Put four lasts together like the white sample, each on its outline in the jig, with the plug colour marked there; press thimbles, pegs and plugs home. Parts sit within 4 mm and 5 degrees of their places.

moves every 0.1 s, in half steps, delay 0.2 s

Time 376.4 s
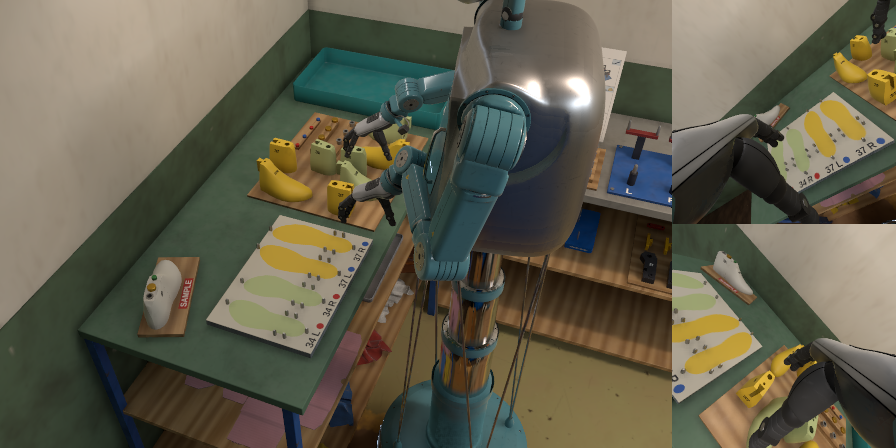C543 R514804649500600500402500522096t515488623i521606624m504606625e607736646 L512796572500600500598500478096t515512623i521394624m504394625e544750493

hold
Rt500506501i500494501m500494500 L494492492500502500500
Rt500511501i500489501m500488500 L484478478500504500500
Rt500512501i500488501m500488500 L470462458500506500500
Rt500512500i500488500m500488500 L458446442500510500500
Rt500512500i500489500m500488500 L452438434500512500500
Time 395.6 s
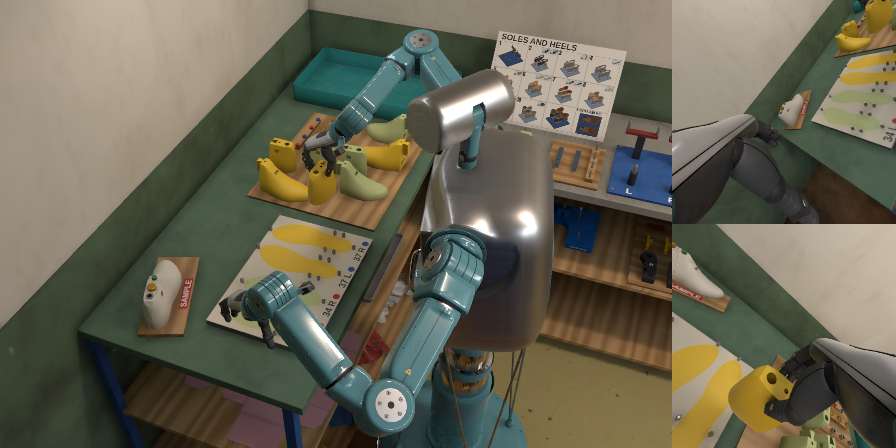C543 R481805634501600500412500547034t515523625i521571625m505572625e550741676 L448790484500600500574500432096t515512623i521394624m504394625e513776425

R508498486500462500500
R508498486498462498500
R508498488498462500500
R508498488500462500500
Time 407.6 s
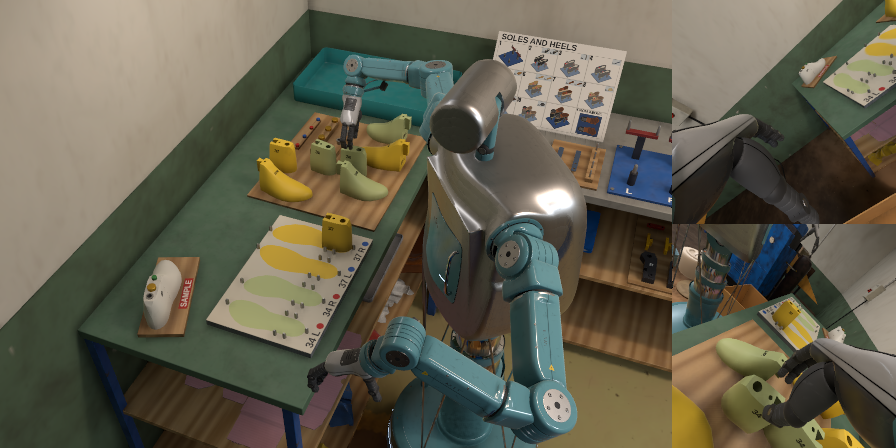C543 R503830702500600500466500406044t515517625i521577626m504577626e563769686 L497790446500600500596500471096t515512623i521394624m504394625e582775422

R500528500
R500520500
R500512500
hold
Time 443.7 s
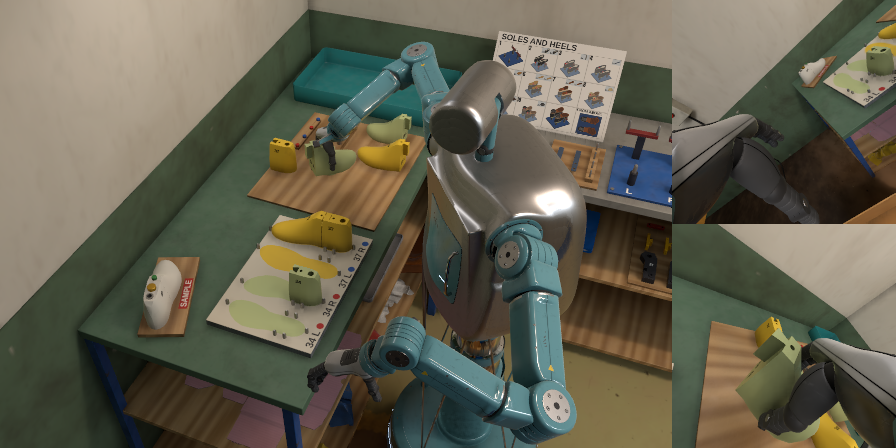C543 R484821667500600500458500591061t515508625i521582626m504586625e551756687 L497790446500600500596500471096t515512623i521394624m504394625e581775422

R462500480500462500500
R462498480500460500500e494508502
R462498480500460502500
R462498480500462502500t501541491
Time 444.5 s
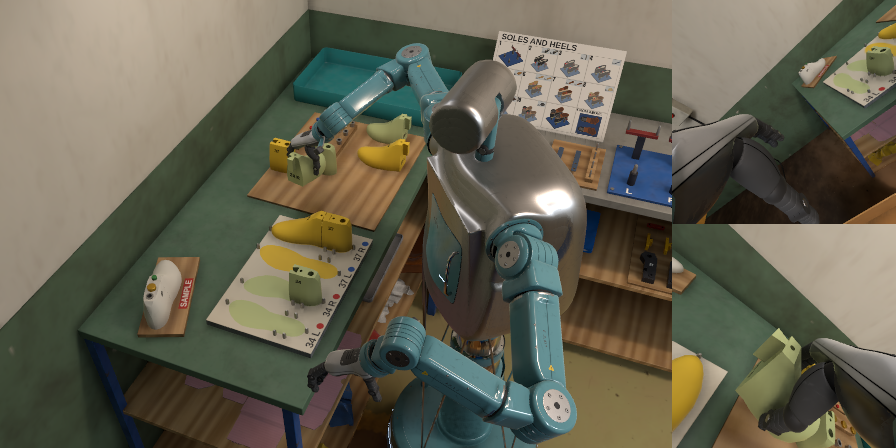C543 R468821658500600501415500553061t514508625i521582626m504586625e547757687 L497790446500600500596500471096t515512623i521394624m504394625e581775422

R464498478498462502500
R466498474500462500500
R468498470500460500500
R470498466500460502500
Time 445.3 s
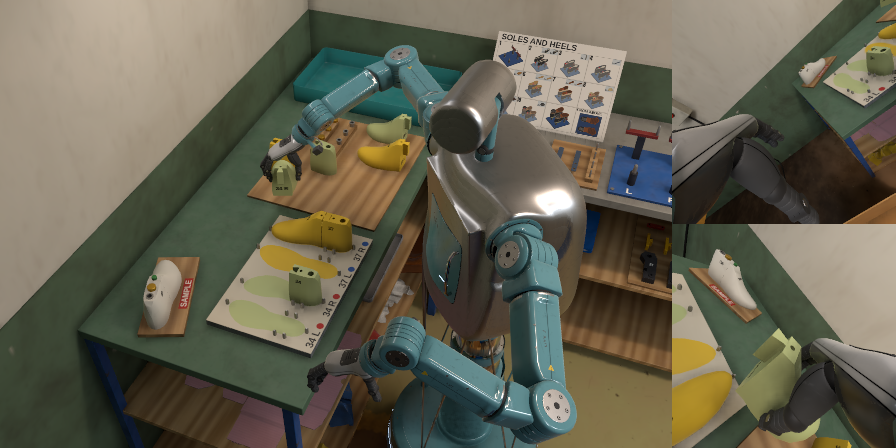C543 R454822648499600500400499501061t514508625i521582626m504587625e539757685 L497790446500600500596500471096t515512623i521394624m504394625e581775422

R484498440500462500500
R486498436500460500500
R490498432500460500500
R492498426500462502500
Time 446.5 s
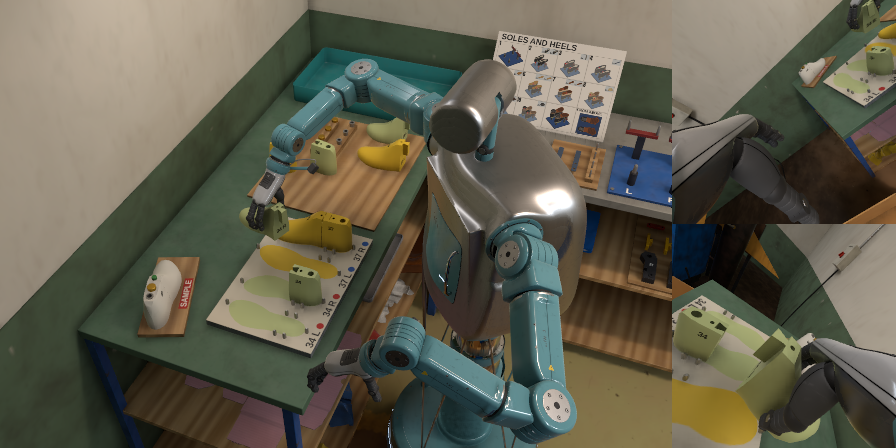C543 R447822600499600501436500423061t514508625i521582626m504587625e511759670 L497790446500600500596500471096t515512623i521394624m504394625e581775422

R508528412500466502500e454514446
R512552438500478500500e468526456
R512568466500488500500e482532470
R512564486e492526484
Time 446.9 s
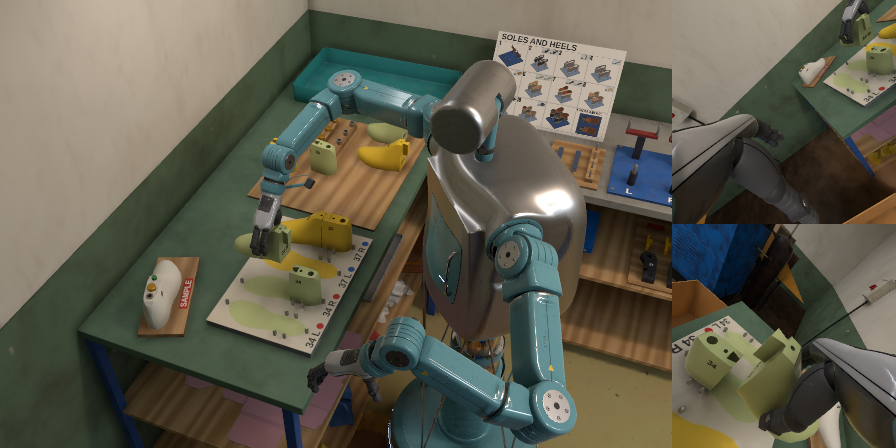C543 R448824582498600501457500410061t514508625i521582626m504587625e499761658 L497790446500600500596500471096t515512623i521394624m504394625e581775422

R508546494
R504522498
R502506500
hold
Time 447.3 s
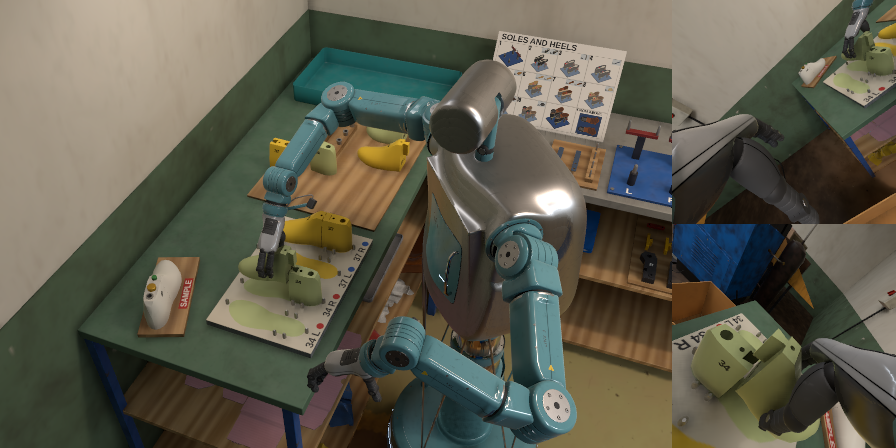C543 R451837575498600501465500406061t514508625i521582626m504587625e497767654 L497790446500600500596500471096t515512623i521394624m504394625e581775422

hold
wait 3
R504502498500502500500t503541491
R506506498498504498500
R506510498
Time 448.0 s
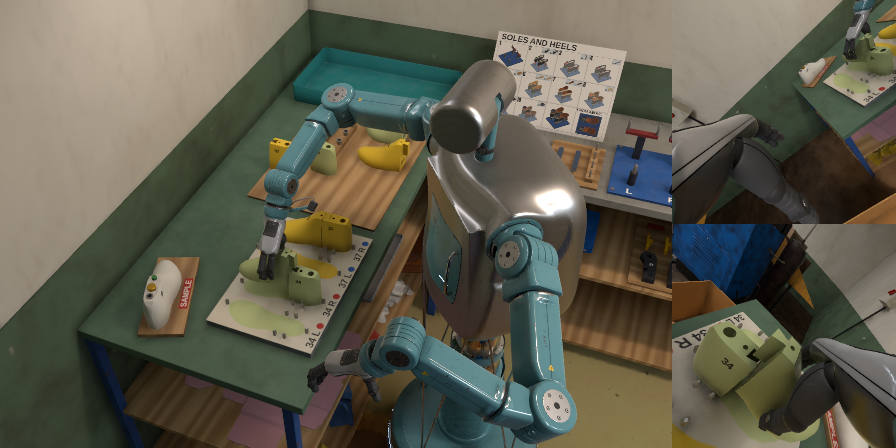C543 R451838575498600501465500406061t514508625i521582626m504587625e497767654 L497790446500600500596500471096t515512623i521394624m504394625e581775422

R502510500
R500510500
R500510500
R500512498
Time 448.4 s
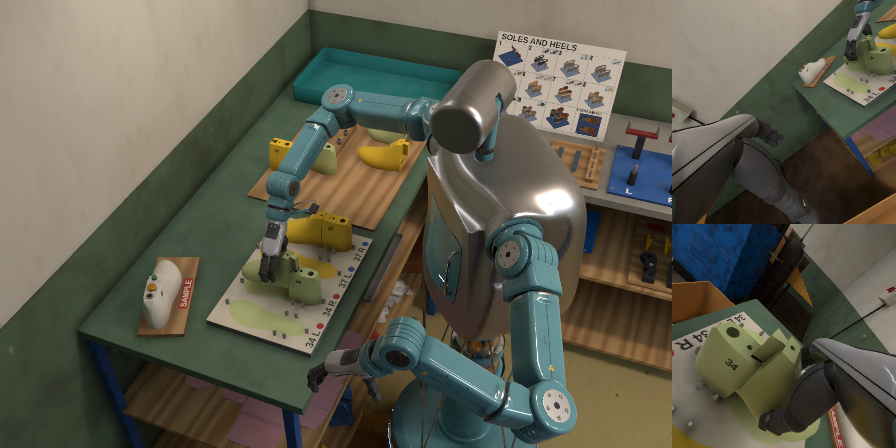C543 R452841575499600500463500407061t514508625i521582626m504586625e497768654 L497790446500600500596500471096t515512623i521394624m504394625e581775422

R500512500
hold
hold
R500498500
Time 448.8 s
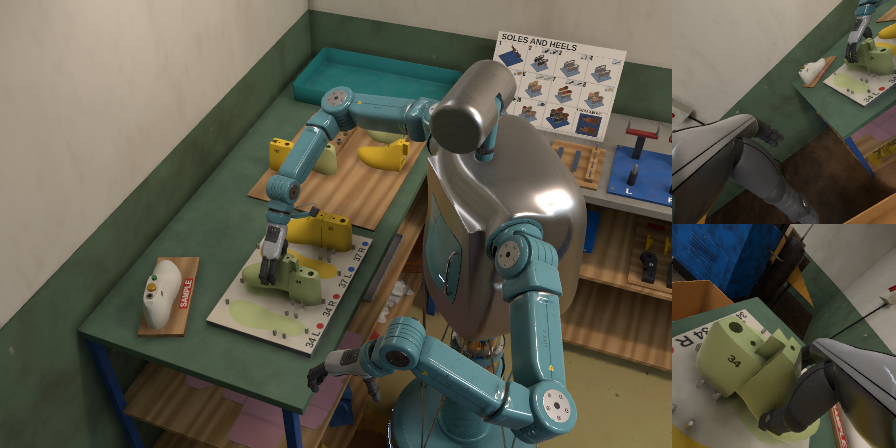C543 R452843575499600500463500407061t514508625i521582626m504586625e497770653 L497790446500600500596500471096t515512623i521394624m504394625e581775422

hold
R500500500
R500512500
R500526500
R500532500
R500530500500502500500
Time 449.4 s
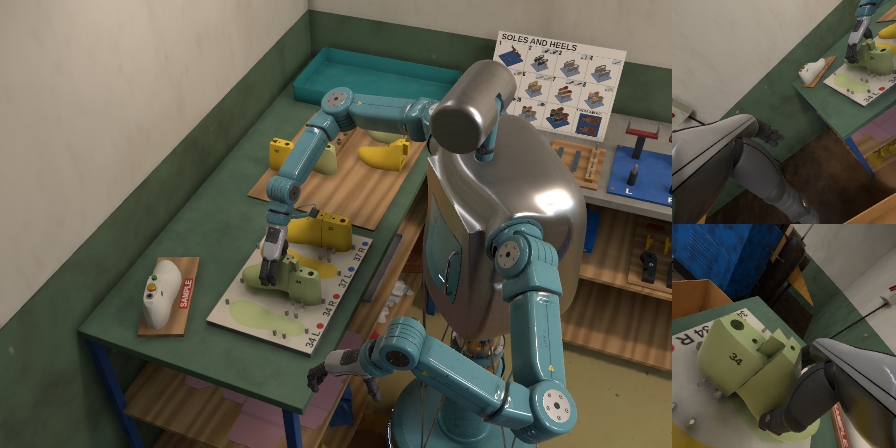C543 R452845575499600500463500407061t514508625i521582626m504586625e497770653 L497790446500600500596500471096t515512623i521394624m504394625e581775422

R500522500
R502516500
R500508500
hold
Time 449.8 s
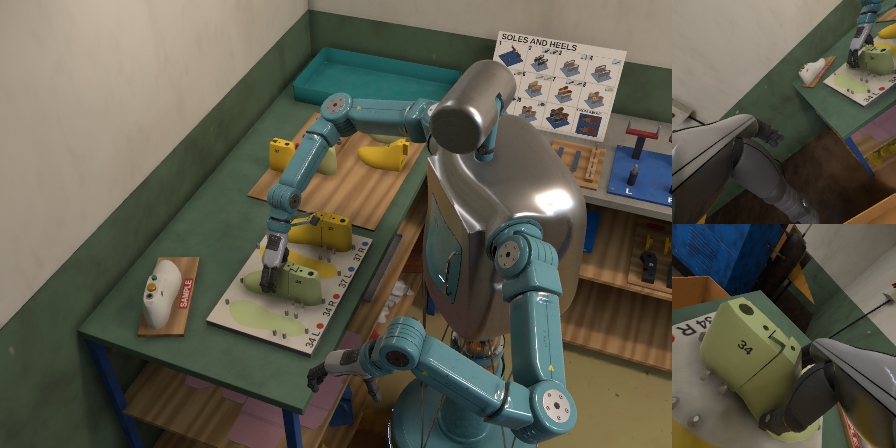C543 R452851575499600500462500407061t514508625i521582626m504586625e497773651 L497790446500600500596500471096t515512623i521394624m504394625e581775422

R500502500
hold
R500504500t503531495i500482498m500487498
Rt501511500i500494500m500495500
Rt500499500i500501500m500501500
Ri500501500m500501500
Rt500499500i500502500m500502500
Rt500499500i500502500m500502500
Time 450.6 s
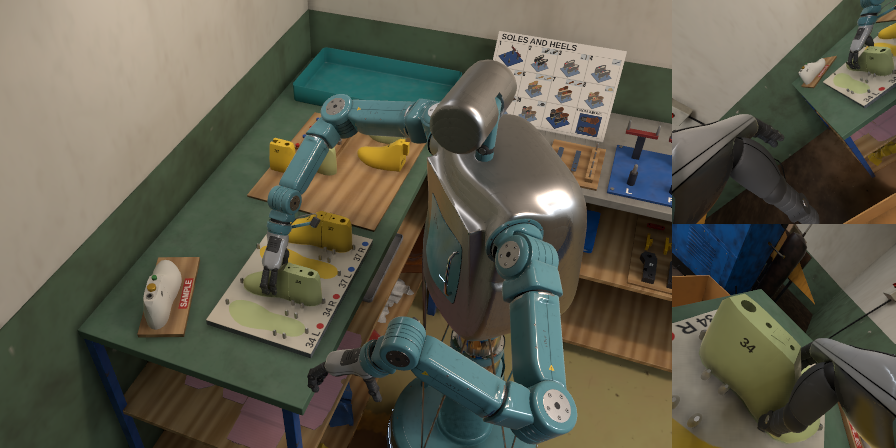C543 R452852575499600500462500407064t515506625i521583626m504587626e497774651 L497790446500600500596500471096t515512623i521394624m504394625e581775422

Rt500495500i500506500m500506500
Ri500506500
Rt501499500m500503500
Rm500499500
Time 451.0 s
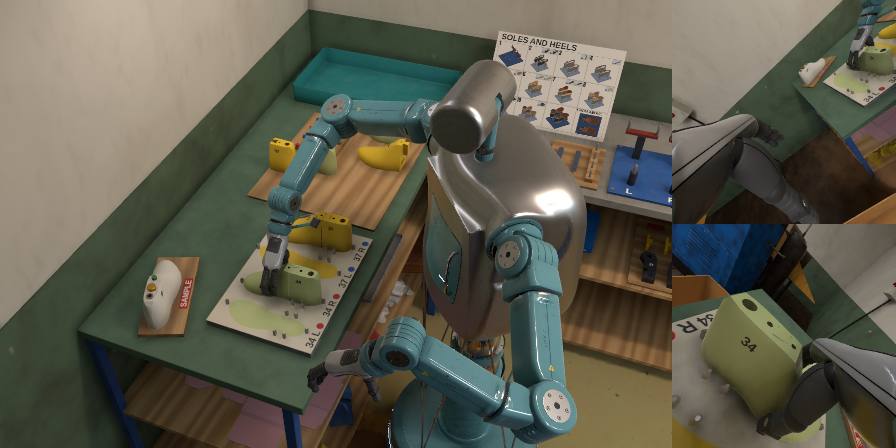C543 R452852575499600500462500407071t514503625i521586626m504591626e497774651 L497790446500600500596500471096t515512623i521394624m504394625e581775422

Rm500497500
Rt500501500
Rt500501500
R500496500
R500482500
R500464500
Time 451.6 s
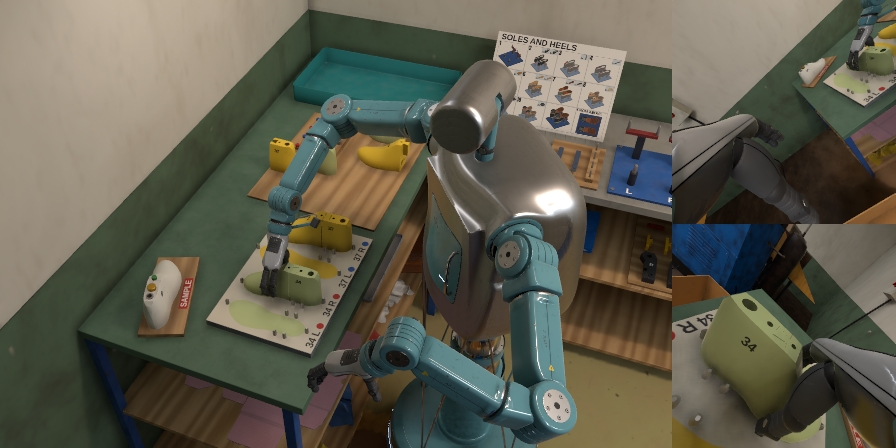C543 R452852575499600500462500407074t515502625i521591626m504591626e497774651 L497790446500600500596500471096t515512623i521394624m504394625e581775422

R500442500e500468512
R500426500e500460514
R500414500
R500412500
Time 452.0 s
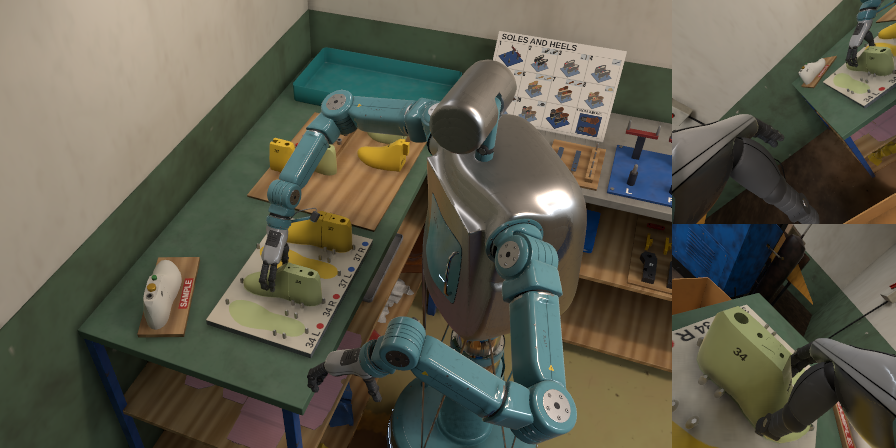C543 R452845575499600500462499407073t515502625i521591626m504591626e497770653 L497790446500600500596500471096t515512623i521394624m504394625e581775422

R500416500
R500426500
R500444500
R500464500
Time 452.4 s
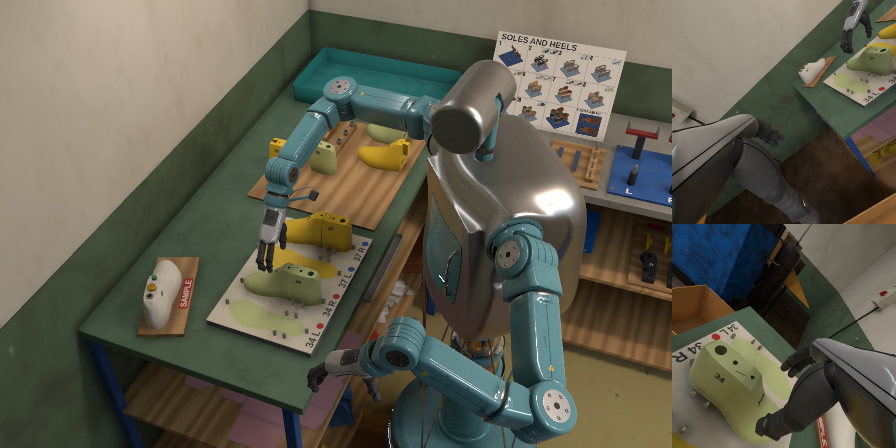C543 R452827575499600500462499407073t515502625i521591626m504591626e498763656 L497790446500600500596500471096t515512623i521394624m504394625e581775422

R500482498
hold
R500500500
hold
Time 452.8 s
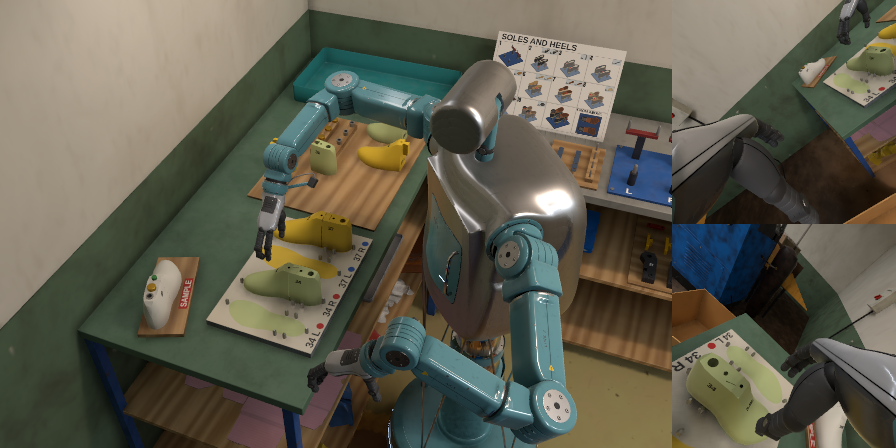C543 R452818575499600500462499407073t515502625i521591626m504591626e498760657 L497790446500600500596500471096t515512623i521394624m504394625e581775422

B500499500
B496493500
B489481500
B481468500
B476458501
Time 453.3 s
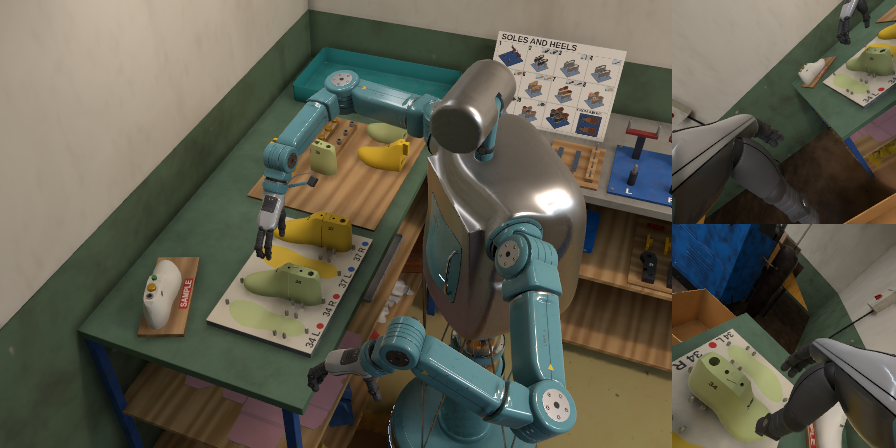C543 R452818576499600500462500407073t515502625i521591626m504591626e499760659 L498791447500600501596500471096t515512623i521394624m504394625e582775423

B473453501
B473452501
B475456501
B479464501
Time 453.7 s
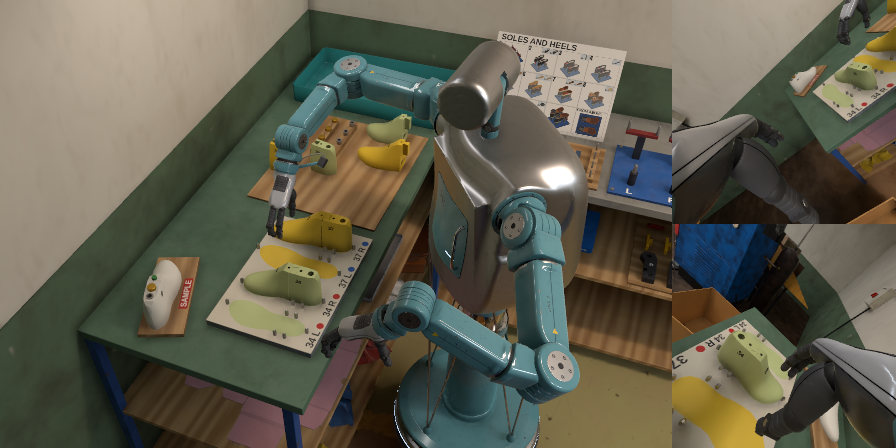C543 R458818595499600500462500407073t515502625i521591626m504591626e504760677 L504790466500600500596500471096t515512623i521394624m504394625e588775442

B485475500
B493488500
hold
hold
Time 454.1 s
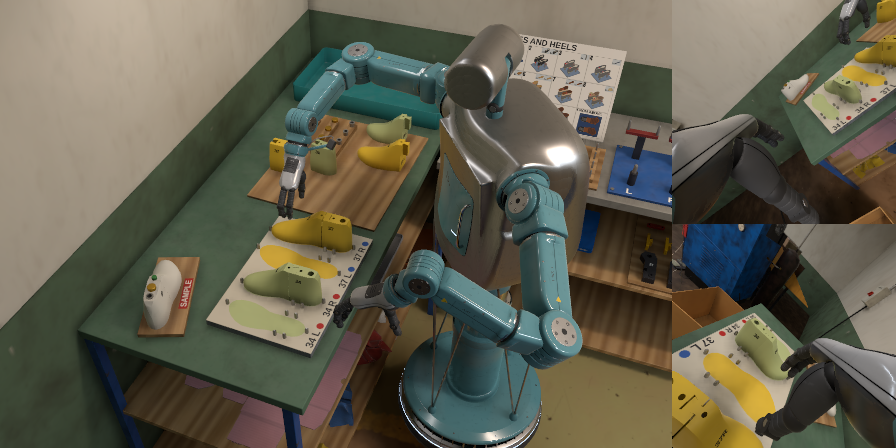C543 R463818613499600499463499407073t515502625i521591626m504591626e509760695 L509790485500600500596500471096t515512623i521394624m504394625e593775460

hold
hold
hold
hold
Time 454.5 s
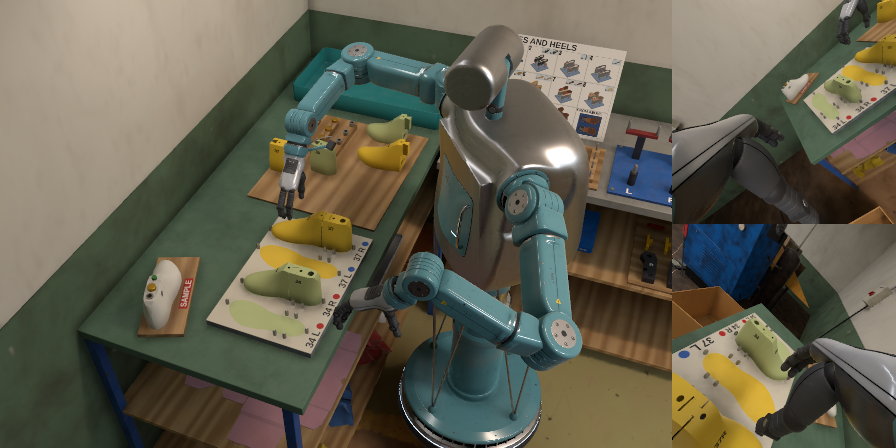C543 R463818613499600500463500407073t515502625i521591626m504591626e509760696 L509790484500600500596500472096t515512623i521394624m504394625e594775461

R504500518m500499500
R508500544500502500500t500506500i500495500m500493500
R512500570500504500500t500511500i500489500m500488500
R516500586500506500500t500511500i500489500m500488500
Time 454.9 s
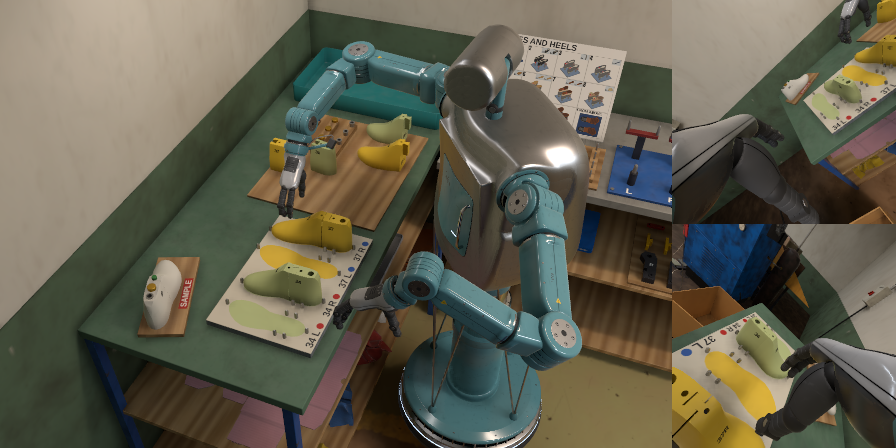C543 R464818614499600500463500407073t515502625i521591626m504591626e510760697 L509790484500600500596500472096t515512623i521394624m504394625e594775461

R518500596500506500500t500509500i500491500m500495500
R518500602500506498500t500503500m500496500
R518500604500506498500t500503500
R518500602500506500500i500497499m500498499
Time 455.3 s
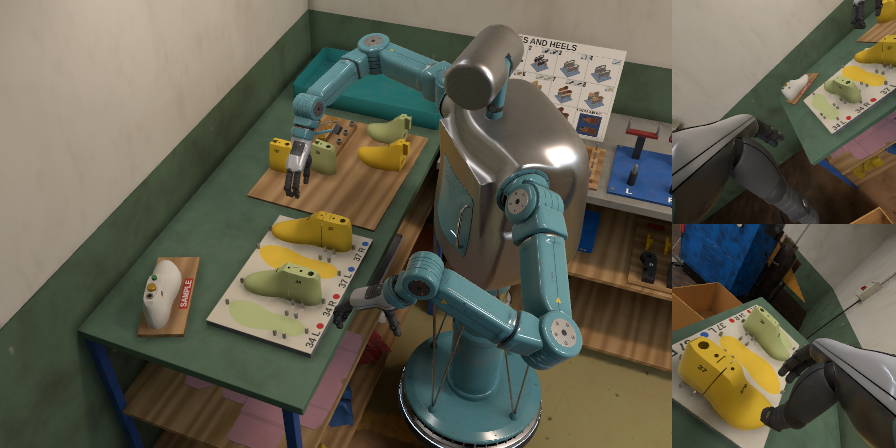C543 R467818632499600500459499409050t515514625i521579626m504579626e521760708 L509790484500600500596500471096t515512623i521394624m504394625e594775461

R518500602500506500500t500509499i500494499m500496499
R518502604502506498500t500501500i500501500m501500500
R518500604502506498500m500501500
R518500602500506498500
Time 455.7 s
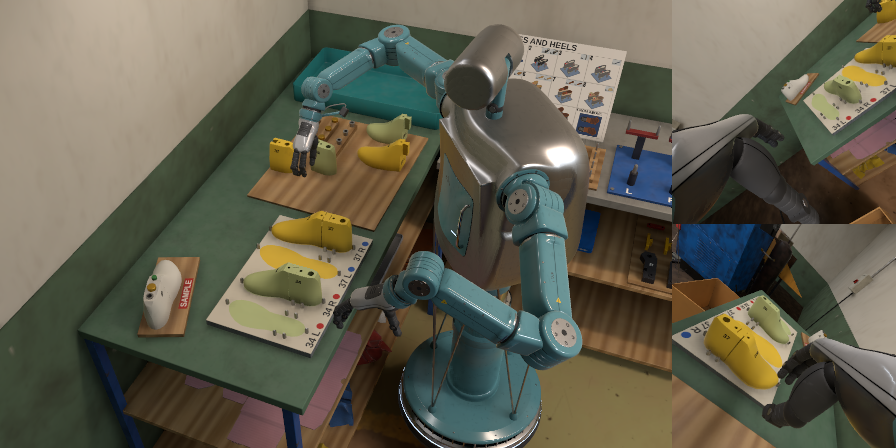C543 R471818654499600499455499411042t515518624i521574625m504576625e536759718 L509790484500600500596500471096t515512623i521394624m504394625e594775461

R518500602500506500500i500501500
R518500602500506500500
R518502602502506500500
R520502602502506498500e538500510
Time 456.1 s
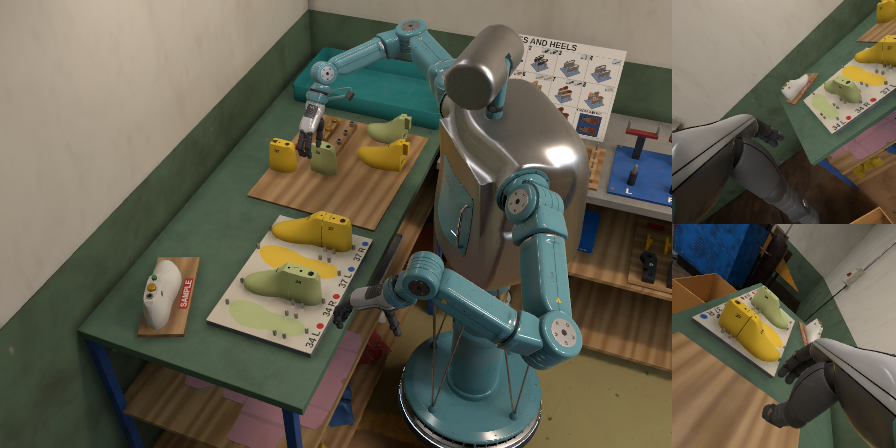C543 R475818679499600499451499413044t515517625i521577625m504576625e549757723 L509790484500600500596500472096t515512623i521394624m504394625e594775461

R518508600500506498500e532502508
R516518594500506500500e520502504
R512534570502506500500e508504504
R508548544
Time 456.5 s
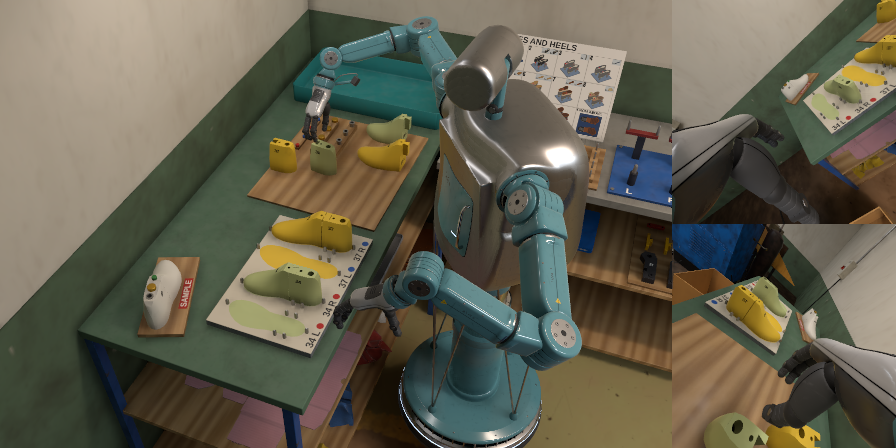C543 R479819700500600499447499415044t515517625i521577625m504576625e557756725 L509790484500600500596500472096t515512623i521394624m504394625e593776461

R502546522
R502536508
R500520502
R500508500
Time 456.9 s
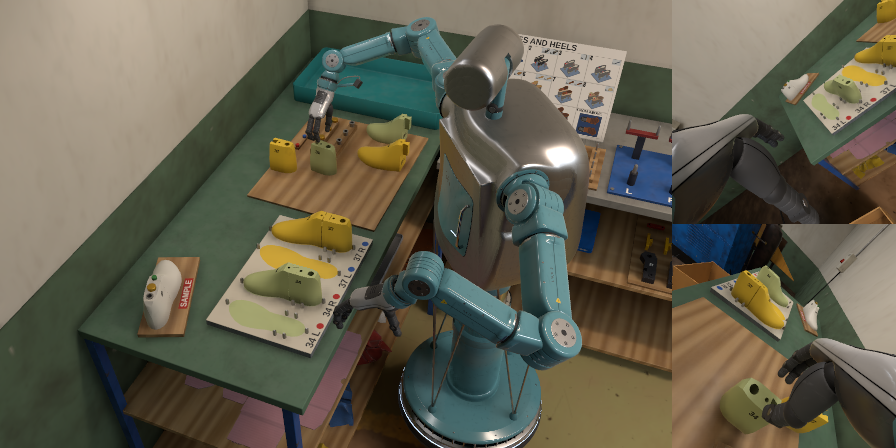C543 R480827708500600500445500416044t515517625i521577625m504576625e558757725 L509790484500600500596500472096t515512623i521394624m504394625e594775461

hold
hold
hold
R500514500
R500530500
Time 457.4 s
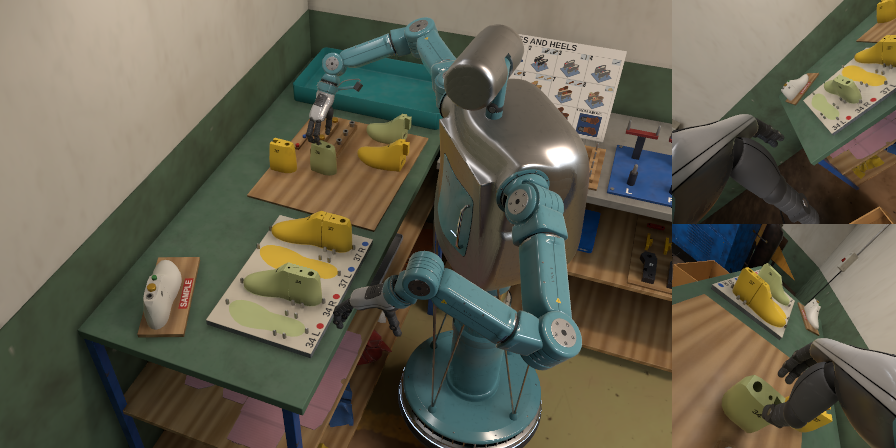C543 R480830709500600500445500416044t515517625i521577625m504576625e557757725 L509790484500600500596500472096t515512623i521394624m504394625e593775461

R500538498
R500536498
R500530500
R500522502
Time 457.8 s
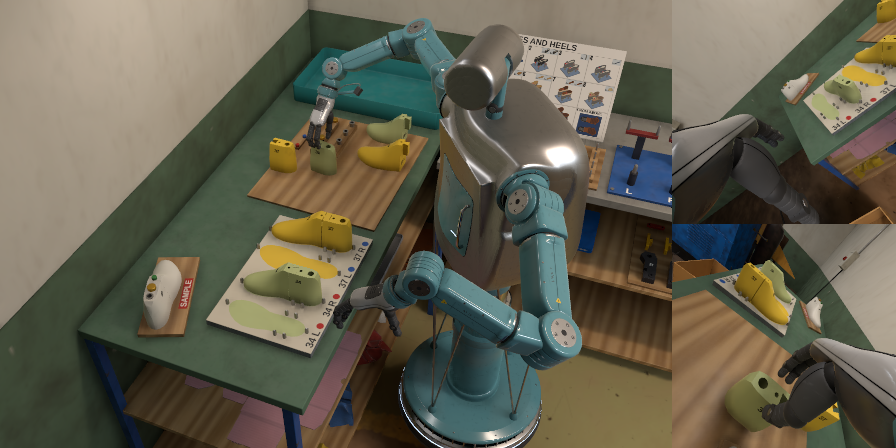C543 R480835709500600500445500417044t515517625i521577625m504576625e555758725 L509790484500600500596500472096t515512623i521394624m504394625e593775461

R500512500
hold
hold
Rt500503500i500497500m500498500
